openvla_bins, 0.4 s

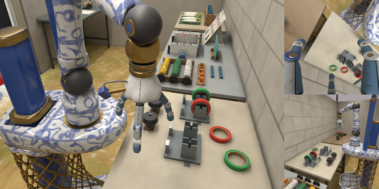R 0 76 549, -1 84 54, 15 -53 83, 142, tips 0 -82 147, 71 41 147, -71 41 147. Base. Camera 1505, 1 -84 -54

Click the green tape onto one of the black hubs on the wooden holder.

163 142 155 128 130 129 211 128 140 127 117 122 128 139 122 128 128 128 128
